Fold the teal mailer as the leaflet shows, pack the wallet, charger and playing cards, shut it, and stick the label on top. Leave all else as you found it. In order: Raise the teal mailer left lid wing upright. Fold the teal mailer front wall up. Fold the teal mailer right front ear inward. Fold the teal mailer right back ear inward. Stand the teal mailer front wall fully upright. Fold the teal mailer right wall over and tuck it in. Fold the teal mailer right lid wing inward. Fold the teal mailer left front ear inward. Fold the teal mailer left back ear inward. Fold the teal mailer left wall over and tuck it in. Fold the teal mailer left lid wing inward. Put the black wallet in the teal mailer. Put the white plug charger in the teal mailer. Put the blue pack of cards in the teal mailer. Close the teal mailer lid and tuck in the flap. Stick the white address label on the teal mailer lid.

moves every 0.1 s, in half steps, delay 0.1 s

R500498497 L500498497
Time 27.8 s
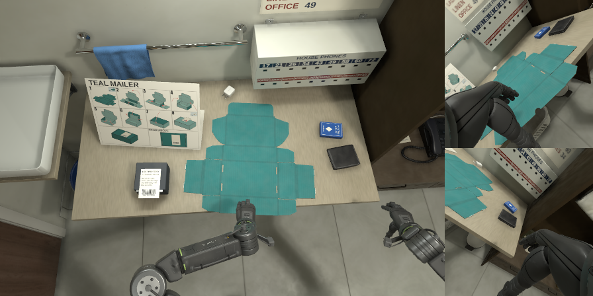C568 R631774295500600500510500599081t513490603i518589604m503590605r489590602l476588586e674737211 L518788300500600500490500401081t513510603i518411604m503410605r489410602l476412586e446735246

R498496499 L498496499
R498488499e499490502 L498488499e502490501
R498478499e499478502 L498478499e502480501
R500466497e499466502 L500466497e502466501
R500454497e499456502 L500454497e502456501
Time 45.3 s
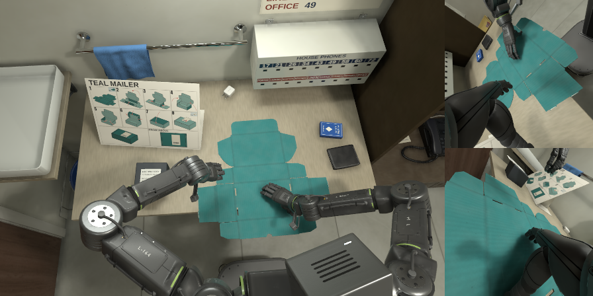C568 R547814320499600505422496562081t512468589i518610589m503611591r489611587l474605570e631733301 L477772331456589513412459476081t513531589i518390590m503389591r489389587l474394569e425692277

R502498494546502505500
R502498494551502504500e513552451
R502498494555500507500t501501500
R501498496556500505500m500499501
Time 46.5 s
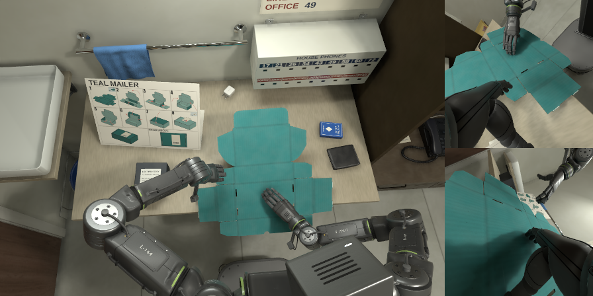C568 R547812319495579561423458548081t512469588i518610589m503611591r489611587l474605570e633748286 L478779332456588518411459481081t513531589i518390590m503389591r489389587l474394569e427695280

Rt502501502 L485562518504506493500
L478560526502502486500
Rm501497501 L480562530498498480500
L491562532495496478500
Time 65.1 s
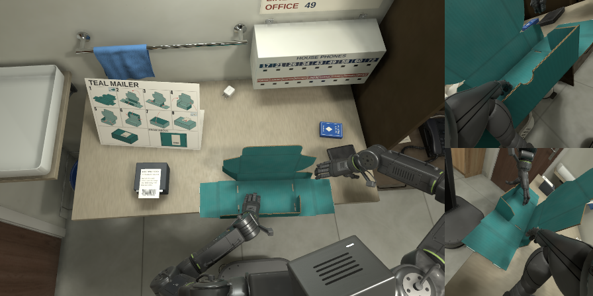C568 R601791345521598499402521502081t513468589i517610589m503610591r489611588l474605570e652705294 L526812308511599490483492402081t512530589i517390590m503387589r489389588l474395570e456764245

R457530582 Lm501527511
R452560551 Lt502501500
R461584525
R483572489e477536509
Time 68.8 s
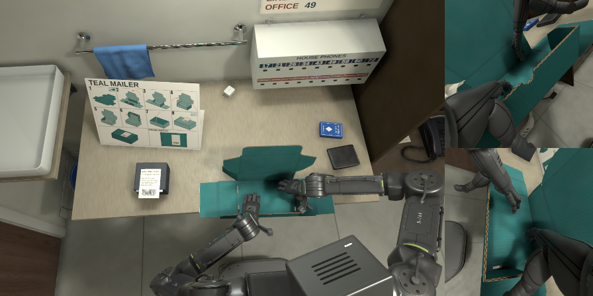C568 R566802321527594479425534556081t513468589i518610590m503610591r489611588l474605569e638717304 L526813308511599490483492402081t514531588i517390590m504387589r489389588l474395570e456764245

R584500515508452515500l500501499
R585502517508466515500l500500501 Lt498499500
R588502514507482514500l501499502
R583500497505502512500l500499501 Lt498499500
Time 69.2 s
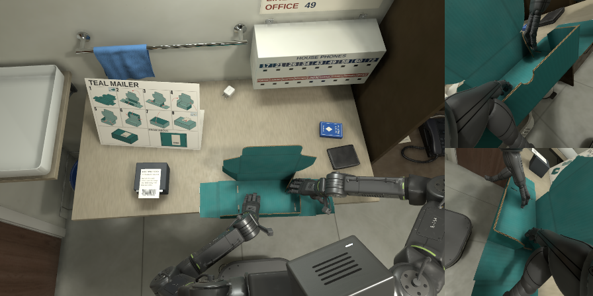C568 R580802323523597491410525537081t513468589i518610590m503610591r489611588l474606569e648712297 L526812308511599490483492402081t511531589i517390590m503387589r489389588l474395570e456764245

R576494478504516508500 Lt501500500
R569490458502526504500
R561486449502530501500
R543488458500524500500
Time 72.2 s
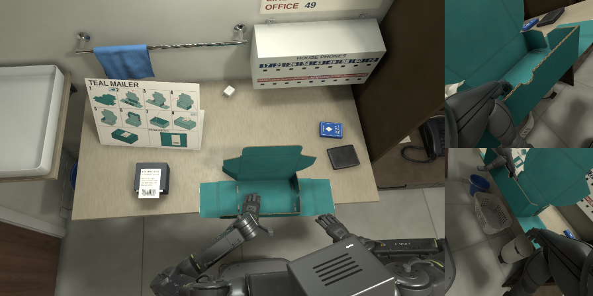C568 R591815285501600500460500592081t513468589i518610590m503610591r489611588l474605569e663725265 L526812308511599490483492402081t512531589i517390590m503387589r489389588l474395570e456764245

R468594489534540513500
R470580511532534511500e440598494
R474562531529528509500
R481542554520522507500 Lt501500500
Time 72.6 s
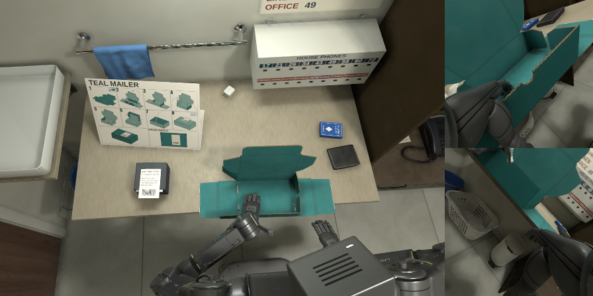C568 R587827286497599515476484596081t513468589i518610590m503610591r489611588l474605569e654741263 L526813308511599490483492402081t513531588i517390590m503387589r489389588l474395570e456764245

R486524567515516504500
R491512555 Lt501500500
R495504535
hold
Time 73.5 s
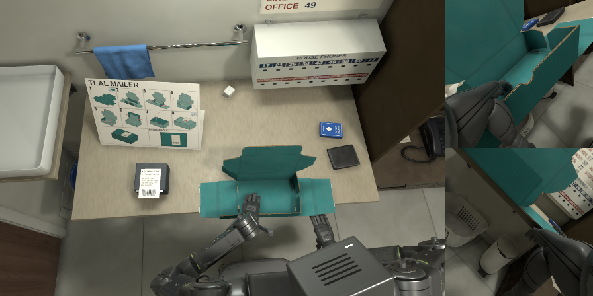C568 R585830295496597522483478596081t513468589i518610590m503611591r489611588l474605569e650745265 L526812308511599490483492402081t513531589i517390590m503387589r489389588l474395570e456764245

Rm500500499e502502488
Re507508461
Re508512434
Re507516414
Re502518405
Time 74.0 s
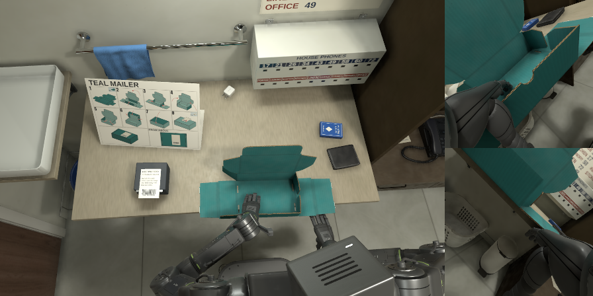C568 R585830295496598522483478596081t513468589i518610590m503610591r489611588l474605569e651747258 L526813308511599490483492402081t513531589i517390590m503387589r489389588l474395570e456764245

Re495518400
Re490520397 Lt499500500
Re481520395
R502500501e472520393
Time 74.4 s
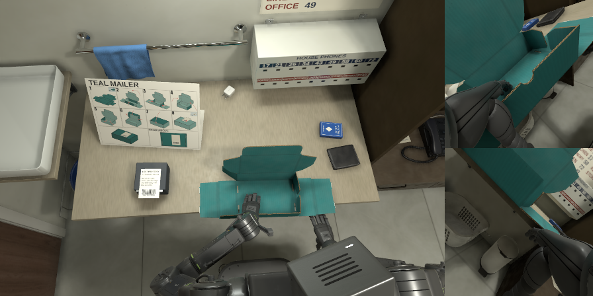C568 R585830295496598521483478596081t513468589i518610590m503611590r489611588l474605569e650749243 L526813308511599490483492402081t512531589i517390590m503387589r489389588l474395570e456764245

Re461520391
Re450522388
Re439520389 Lt501501501m502528511
Rm500500501e431520392
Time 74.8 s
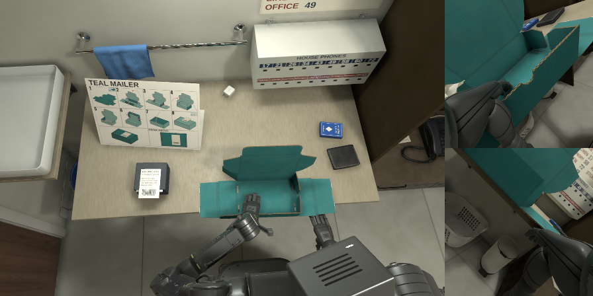C568 R585830295495598521483478596081t513468589i518610590m503611590r489611588l474605569e643753226 L526813308511599490483492402081t512531589i517390590m503387589r489389588l474395570e456764245

Re420518399 Lt500501500
Re415516408 Lt500500499m501528511
R502490501t500504504i500496503m500496503r500495504l501497504e427510426 Lt504500499
R500464503t500510508i500490508m500490507r500489508l503492509e465498452 Lt503500499
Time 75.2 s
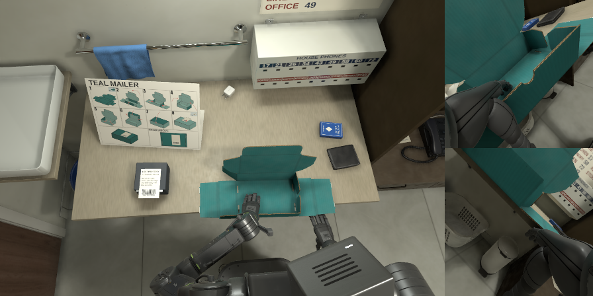C568 R585829295496598522483478596081t513469590i518609590m503610592r489610589l474605570e632755212 L526812308511599490483491402081t514532589i517390590m504387589r489389588l474395570e456764245

R502440507501496498500t500511509i500488509m500487509r500487509l502491509 Lt498500499
R507430511498488499500t500509506i500488508m500488508r500488508l501492508 Lt496499499
R511430515494476498500i500488507m500488507r500489507l500491508 Lt496499499
R514430517483464496500t500504502i500489506m500489504r500489505l500490508
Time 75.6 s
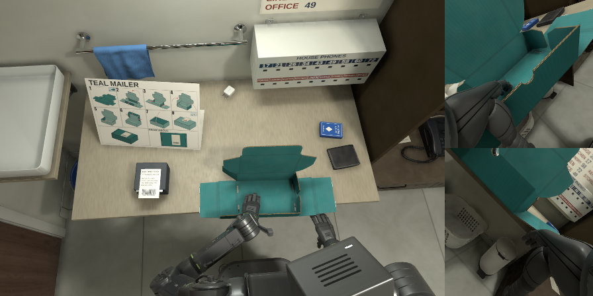C568 R586820296496598521479479595081t513481598i518594601m503592604r489595600l476594581e637752212 L526813308511599490483492402081t512531588i517390590m504387589r489389588l474395570e456764245

R516430518474454491500t500505503i500489504m500489502r500488503l501491506 Lt500500499
R516428524465444486500t499506504i500489502m500489500r500489501l501490505 Lm501529511
R515432526461438481500t499507504i500491501m500495500r500488500l501491504 Lt502501500
R514436530465434479500t500508503i500495500m500496499r500496500l500493503 Lt503501500
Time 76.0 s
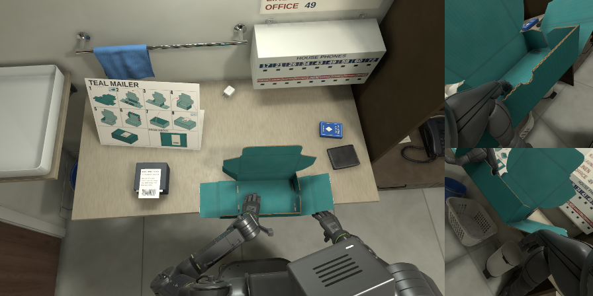C568 R588810299497600506454494588079t512488603i518580605m504577606r489580602l477581589e656741235 L526812308511599490484492402081t512530589i517390590m503387589r489389588l474395570e456764245

R510442532473430480500t500511502i500496500m500497500r500496500l500498501
R502448535483426486500t500511501i500496500m500498500l500498501 Lt500501500
R489454538492422494500t500506501i500499500
R475458542500422503500t501515501i500492500m500495499r500499500
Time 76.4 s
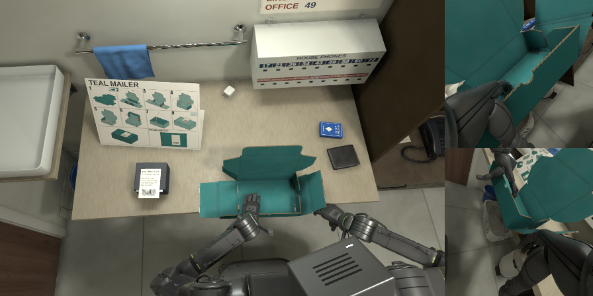C568 R589803303506600496428507569063t512499605i518575606m504575605r489576602l477578591e663731254 L526812308511599490483492402081t513532589i517390590m503387589r489389588l474395570e456764245

R467466543504422511500t502531498i499484499m500491499 Lt499500500
R467474543506424515500t502539493i499479497m500489498 Lt498500500
R469482540506426521500t499492499i500507500m500504501r500499500l500499501
R472490537505432525500t499477501i501515501m500511501l500499500
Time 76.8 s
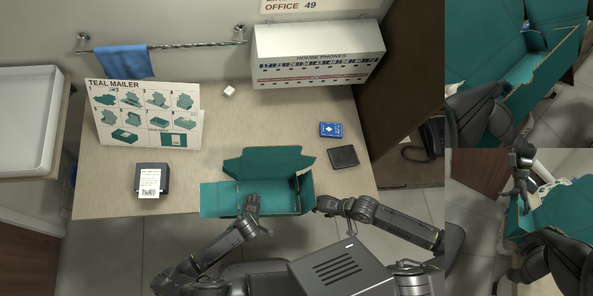C568 R584798309503600499406503534017t514531602i517557604m504564604r489575602l477577591e661729263 L526812308511599490483492402081t512532589i517390590m503387589r489389588l474395570e456764245

R476492535506440531500m500513501 Lt499500499
R481488531505452541500m500509500l500501500
R488482527504464548500 Lt500500499
R492478522502478557500 Lt501500499
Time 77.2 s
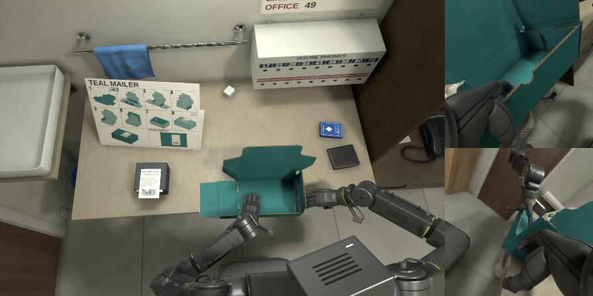C568 R581797314487599500401487503058t513505605i518574606m503577606r489575602l477574592e659732267 L526812308511599490483492402081t511531588i517390590m503387589r489389588l474395570e456764245

R495478519500490562500
R492482519500498565500m500501499 Lt502500500
R486486520499500567500m500500499 Lt502501500
R479488519500502565500 Lt503501500
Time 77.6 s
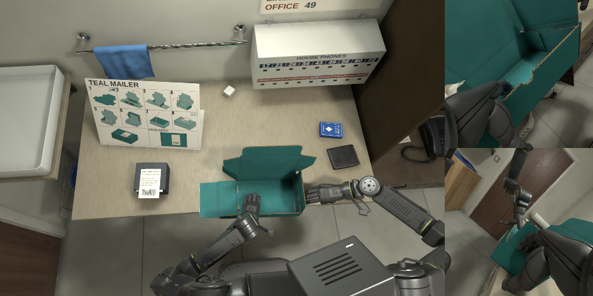C568 R579793317456590498410456497059t513504605i518574606m504578605r489575602l477576591e656738265 L526812308511599490483492402081t513531588i517390590m503387589r489389588l474395570e456764245

R472494518498500561500m500499500 Lt501500500
R465500517499502554500 Lt499500500
R461504519498500546500
R455506517m499500501
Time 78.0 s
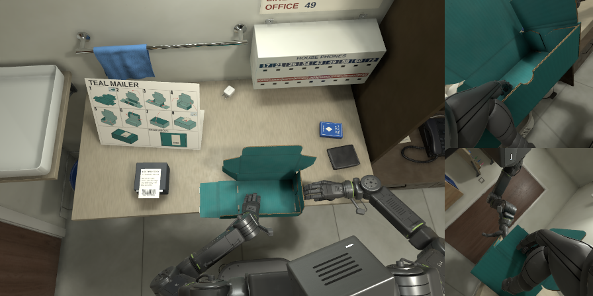C568 R574792320430571497429430498058t513504605i518573606m504576605r489575602l477576591e647749264 L526812308511599490483492402081t514532588i517390590m503387589r489389588l474395570e456764245

R450504516500500516500
R446504512i499502500m500500501
R447502508501502493500i499503499m500501500
R455504504501500474500 Lt499500500
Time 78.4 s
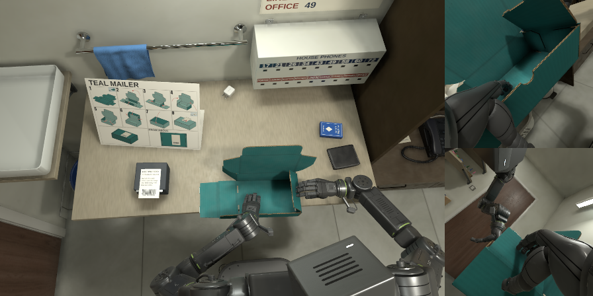C568 R566792323423564497436423498057t513504605i517575605m503573605r489575602l477576591e641753266 L526812308511599490483492402081t513532589i517390590m503387589r489389588l474395570e456764245

R465506502502500454500i501500500
R472508502502500442500i500499501 Lt499500499
R477510502503500434500 Lt500500499
R480510502503500434500m500501501
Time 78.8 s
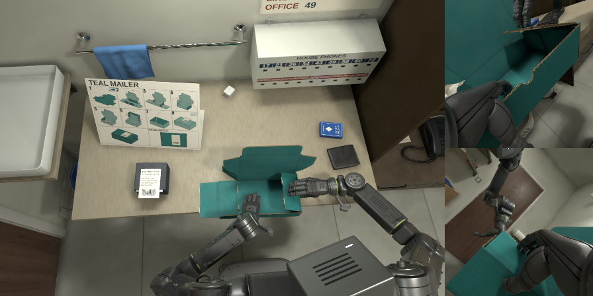C568 R562794323442582497418442497058t513504605i517575606m503575605r489575602l477576591e644748270 L526812308511599490483492402081t512531588i517390590m503387589r489389588l474395570e456764245

R482512500503500434500m500501501
R481516497503502434500 Lt501500500
R486516498504502443500
R491510498503502459500 Lt502501500
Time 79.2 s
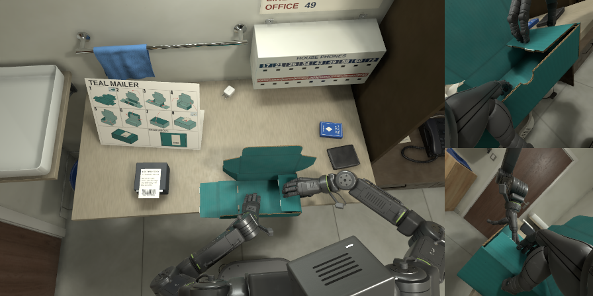C568 R560796323469595498405469496058t513504605i517574606m503575605r489575602l477576591e646742278 L526812308511599490483492402081t513531588i517390590m503387589r489389588l474395570e456764245

Ri500500499
R498502499i500502499m500501500 Lt499500500
Rt500505500i501500500m500499500
Rt500510500i500496501m500497500
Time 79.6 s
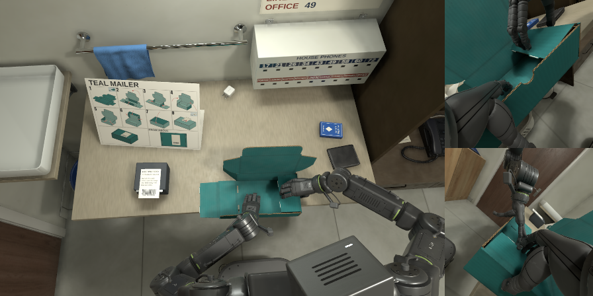C568 R560797323483598500402483497058t513505605i518575605m503576605r489575602l477576591e645741281 L526812308511599490483492402081t513532588i517390590m503387589r489389588l474395570e456764245

Rt500508500i500497501r500495500l500498500 Lt499500500
R500504500497500500500t500513499i500495500m500495499l500496500
R503508497493498496500t501524496i500489499m500492499l500497500
R505514494487498494500t503536491i500483498m500490498r500499500
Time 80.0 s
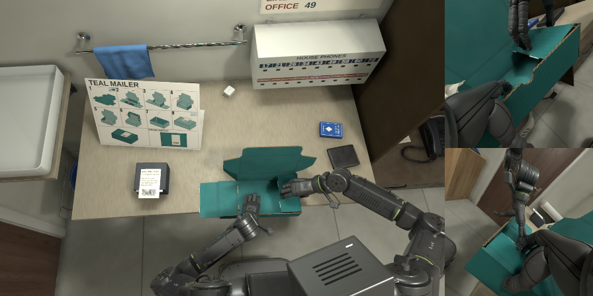C568 R560797323483598499402483497052t513508604i518572606m503574605r489570602l478571593e645741281 L526812308511599490483492402081t513531588i517390590m503387589r489389588l474395570e456764245

R504518495484496491500m500492499l499502499
R500520494481498492500t504536488i499483496m500489498r500497500l499499499
R495522496481498492500t505534488i499484496m500489499r500491500l499494499 Lm503529510
R495524496481498492500t505531489r500491500l499493498
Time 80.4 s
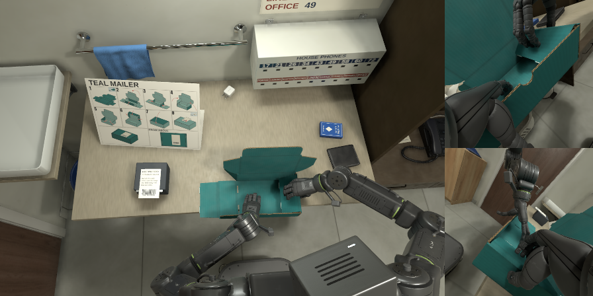C568 R563799322487599491401487497027t511520603i517558604m503561603r489568602l478567594e644741283 L527812308511599490484492402081t512531588i517390590m502388589r489389588l474395570e456764245

R494526495478496492500i500491498
R495526496478496492500m500498500
R495524496480498493500 Lm503528511
R494524495480498493500
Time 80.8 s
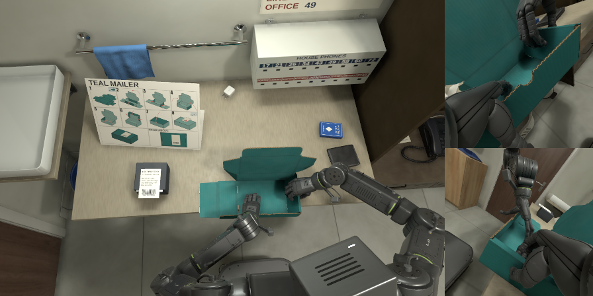C568 R564802322492598481400491497015t512526602i517552603m503555603r489561602l477561591e641742285 L526812308511599490484492402081t512531588i517390590m502388589r489389588l474395570e456764245

R494522495481498492500t504523491
R495518496481498492500 Lm503527511
R495512496481498492500 Lm504527511
R497508495479500490500
